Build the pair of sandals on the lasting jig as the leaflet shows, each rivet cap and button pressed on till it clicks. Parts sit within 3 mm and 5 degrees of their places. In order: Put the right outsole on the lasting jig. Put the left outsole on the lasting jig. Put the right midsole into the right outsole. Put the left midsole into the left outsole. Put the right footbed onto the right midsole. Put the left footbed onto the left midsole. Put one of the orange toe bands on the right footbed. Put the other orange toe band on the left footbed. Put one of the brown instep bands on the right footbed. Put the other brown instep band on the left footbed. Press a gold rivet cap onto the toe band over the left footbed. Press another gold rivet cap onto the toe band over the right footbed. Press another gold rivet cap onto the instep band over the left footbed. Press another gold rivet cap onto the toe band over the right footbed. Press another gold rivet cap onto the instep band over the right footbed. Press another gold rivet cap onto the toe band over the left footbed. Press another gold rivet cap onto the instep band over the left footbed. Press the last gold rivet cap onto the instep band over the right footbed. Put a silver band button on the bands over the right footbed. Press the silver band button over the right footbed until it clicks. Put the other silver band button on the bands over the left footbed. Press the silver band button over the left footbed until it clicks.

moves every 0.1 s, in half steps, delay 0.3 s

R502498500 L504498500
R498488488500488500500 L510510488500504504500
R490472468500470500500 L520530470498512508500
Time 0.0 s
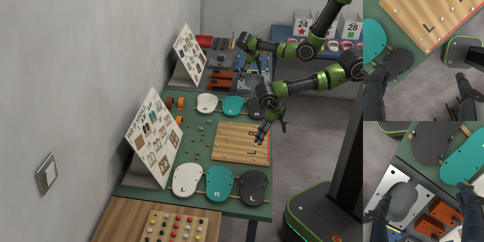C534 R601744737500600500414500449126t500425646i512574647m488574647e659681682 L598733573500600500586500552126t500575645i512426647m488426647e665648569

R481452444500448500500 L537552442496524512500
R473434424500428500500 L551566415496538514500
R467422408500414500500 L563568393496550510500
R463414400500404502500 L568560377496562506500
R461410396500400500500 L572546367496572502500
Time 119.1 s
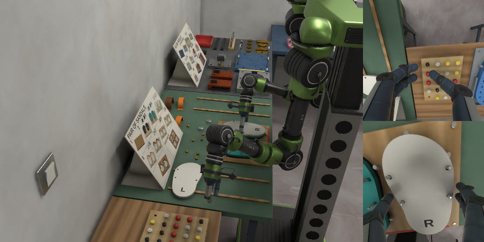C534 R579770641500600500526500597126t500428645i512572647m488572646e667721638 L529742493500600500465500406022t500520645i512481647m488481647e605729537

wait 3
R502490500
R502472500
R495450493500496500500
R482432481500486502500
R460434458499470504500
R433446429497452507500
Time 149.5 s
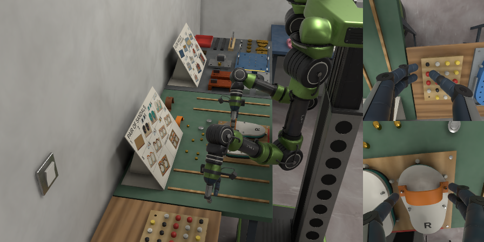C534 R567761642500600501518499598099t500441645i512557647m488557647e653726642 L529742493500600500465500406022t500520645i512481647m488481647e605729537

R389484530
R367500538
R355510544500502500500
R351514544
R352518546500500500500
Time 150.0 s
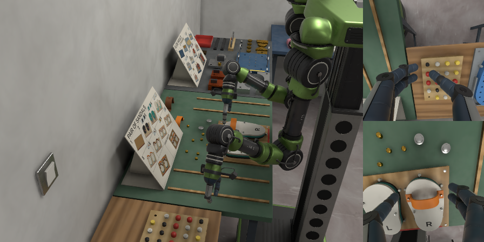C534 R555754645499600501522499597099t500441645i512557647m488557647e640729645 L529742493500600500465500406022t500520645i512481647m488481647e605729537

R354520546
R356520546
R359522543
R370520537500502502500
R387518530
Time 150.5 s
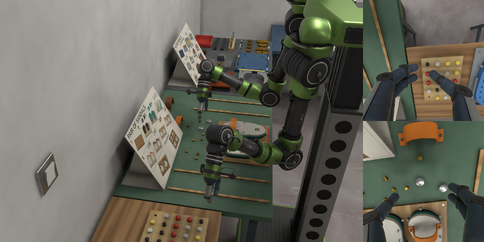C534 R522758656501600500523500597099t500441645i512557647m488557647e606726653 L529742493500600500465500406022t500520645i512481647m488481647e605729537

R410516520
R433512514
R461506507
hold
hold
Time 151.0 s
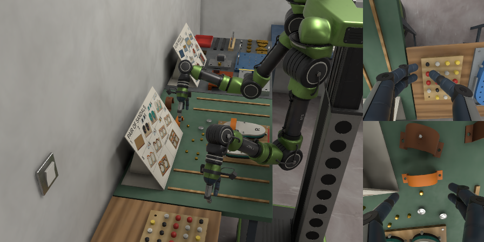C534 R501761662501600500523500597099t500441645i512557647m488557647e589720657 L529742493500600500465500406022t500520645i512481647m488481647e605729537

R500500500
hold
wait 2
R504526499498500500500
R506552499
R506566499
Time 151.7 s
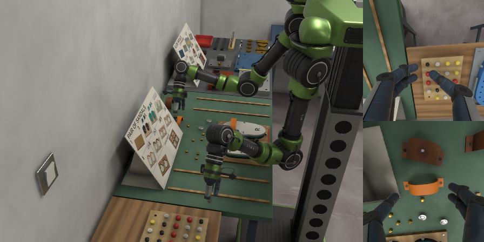C534 R497762662500600500523500597099t500441645i512557647m488557647e585717658 L529742493500600500465500406022t500520645i512481647m488481647e605729537

R504562499
R504542499
R502522500500500500500
hold
hold
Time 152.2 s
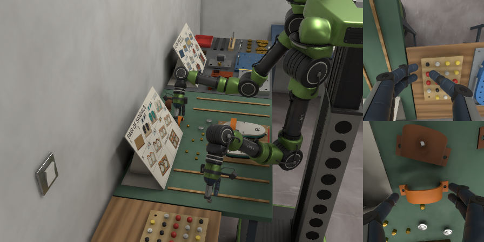C534 R498773662500600499523500597099t500441645i512557647m488557647e586718658 L529742493500600500465500406022t500520645i512481647m488481647e605729537

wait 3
Rt500506500i500495500m500495500
hold
Rt500506500i500495500m500495500
Rt500506500i500495500m500495500
Rt500506500i500495500m500495500
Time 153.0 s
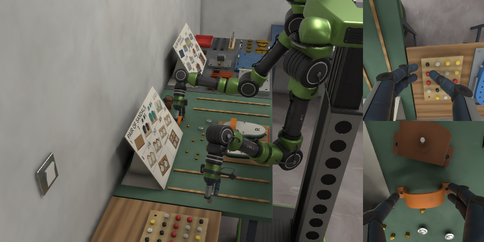C534 R498774662500600500523500597094t500444645i512555647m488555647e586718658 L529742493500600500465500406022t500520645i512481647m488481647e605729537

Rt500506500i500495500m500495500
Rt500506500i500495500m500495500
Rt500501500i500495500m500495500
Rt500504500i500497500m500497500
Rt500512500i500492500m500492500
Rt500520499i500488500m500487500
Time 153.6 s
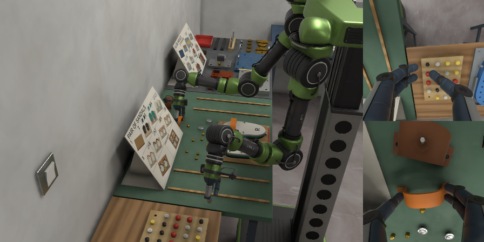C534 R498774662500600500523500597079t500452645i512548646m488548646e586718658 L529742493500600500465500406022t500520645i512481647m488481647e605729537

Rt500520498i500486500m500486500
Rt500520497i500484499m500484499
Rt500519498
Ri500483499m500483499
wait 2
R504478501
R508458499
R533438492
R563432479500498500500
R593438453
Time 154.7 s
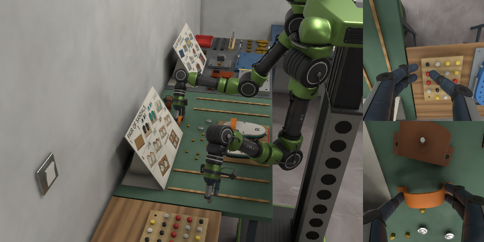C534 R498772662500600500523500597076t500455645i512548647m488548647e586718658 L529742493500600500465500406022t500520645i512481647m488481647e605729537

R613448425
R623460403500498500500
R625468391
R626472384500498498500
R624476383500498498500
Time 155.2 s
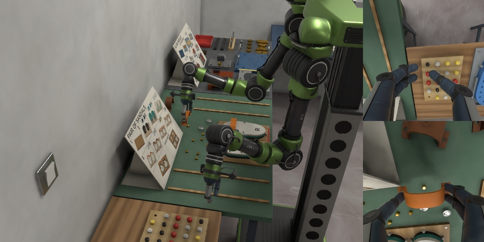C534 R512761654499600500523500597076t500455645i512548647m488548647e601725653 L529742493500600500465500406022t500520645i512481647m488481647e605729537

R623478381500496498500
R623478381
R623482381
R620486383
R609498393
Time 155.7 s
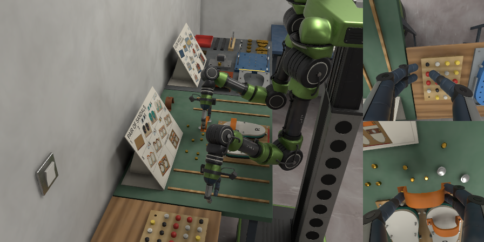C534 R533756633500600501521499598076t500455645i512548647m488548647e619729647 L529742493500600500465500406022t500520645i512481647m488481647e605729537

R595512406498498498500
R569528433
R542540460
R521532482
R509520494
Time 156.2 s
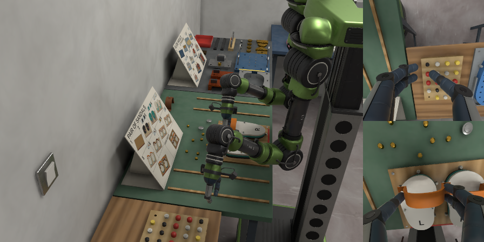C534 R555754610500600501520499598076t500455645i512548647m488548647e636729649 L529742493500600500465500406022t500520645i512481647m488481647e605729537

hold
hold
hold
hold
hold
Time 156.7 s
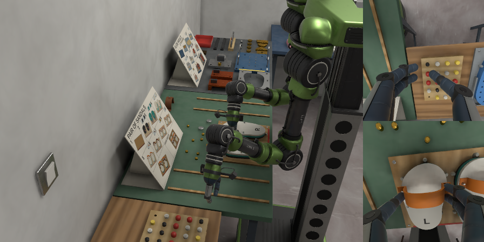C534 R560759605500600500520500598076t500455645i512548647m488548647e641729651 L529742493500600500465500406022t500520645i512481647m488481647e605729537

R502502500
R502506500500500502500
R502510500
R502512500
R502514500
R502514500
R502516500
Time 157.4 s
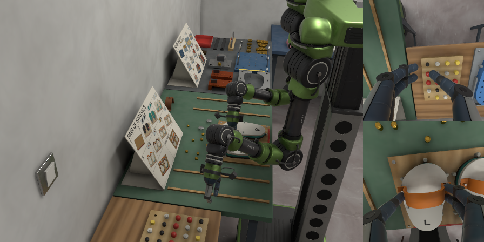C534 R560761605500600500520500598076t500455645i512548647m488548647e641729652 L529742493500600500465500406022t500520645i512481647m488481647e605729537

R502514502
R502512502
hold
hold
hold
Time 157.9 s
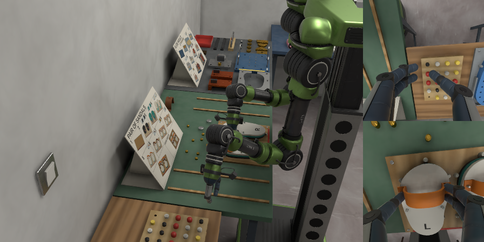C534 R560764605500600500520500598076t500455645i512548647m488548647e642728652 L529742493500600500465500406022t500520645i512481647m488481647e605729537

Rt500509499i500492500m500491500
Rt500501500i500500501m500500501
Rt500499500i500502500m500502500
Rt500498500i500503500m500503500
Rt500497500i500503500m500503500
Rt500490500i500507500m500508500
Rt500490500i500506500m500506500
Rt500493501i500503500m500502500
hold
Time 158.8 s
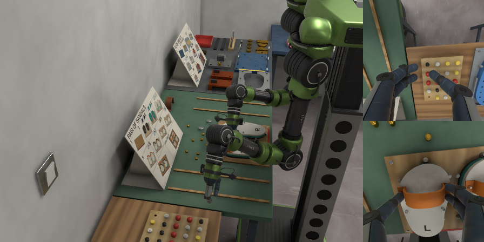C534 R560764605500600500520500598083t500451645i512552647m488552647e642728652 L529742493500600500465500406022t500520645i512481647m488481647e605729537

Ri500499500
Rt500501500
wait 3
R502492500
R502478500
R502462500
R502448500
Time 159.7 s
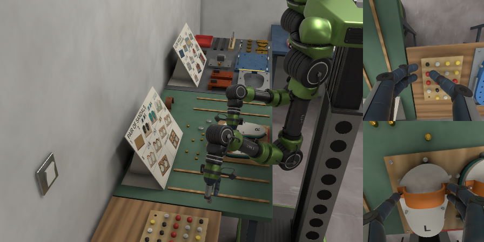C534 R560764605500600500520500598094t500444646i512555647m488555647e642728652 L529742493500600500465500406022t500520645i512481647m488481647e605729537

R502452502
R502466502
R502484502
hold
hold
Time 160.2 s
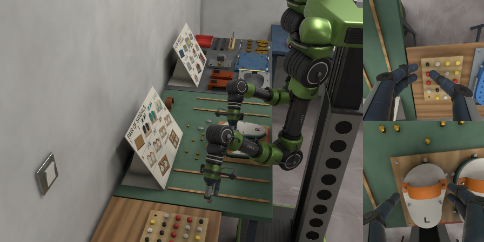C534 R560757605500600500520500598094t500444646i512555647m488555647e641729651 L529742493500600500465500406022t500520645i512481647m488481647e605729537

hold
R480492516498502500500t500502500i500499500m500499500
R455486534498506502500t500510500i500493500m500493500
R427484558498510502500t500503500i500498500m500498500
R410488577500512502500t500511500i500491500m500491500
R401492595500514500500t500497500i500501500m500501500
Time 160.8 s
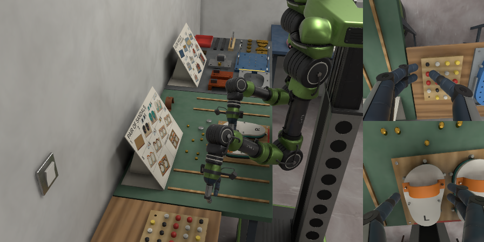C534 R558755607499600500521500598090t500446646i512554647m488554647e638729650 L529742493500600500465500406022t500520645i512481647m488481647e605729537

R395496606502514500500
R394498612502514502500
R394500614502514502500
R394502614503514504500
R392502614503516504500
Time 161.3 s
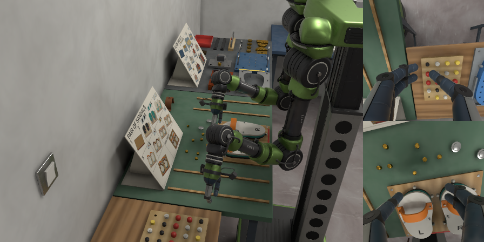C534 R540754623499600499528501596085t500448646i512551647m488551647e628729647 L529742493500600500465500406022t500520645i512481647m488481647e605729537

R392504614503516506500
R392504612503516506500
R389504609503514508500
R384506602503514508500
R378508589504514510500
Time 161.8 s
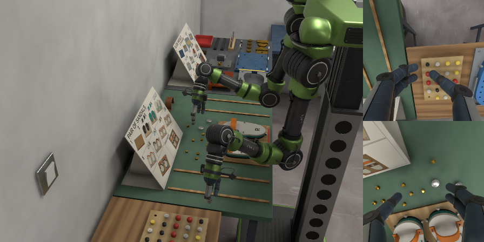C534 R519754646498600500538501592088t500447646i512552647m488552647e609727650 L529742493500600500465500406022t500520645i512481647m488481647e605729537

R373512573506516511500
R379512552506514511500
R388512534508512511500
R410508518506508511500
R430506508506506509500
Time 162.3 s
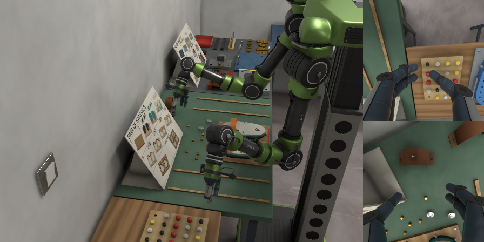C534 R495756664493600503547501588088t500447646i512552647m488552647e591720657 L529742493500600500465500406022t500520645i512481647m488481647e605729537

R458504503
R480502500
hold
hold
hold
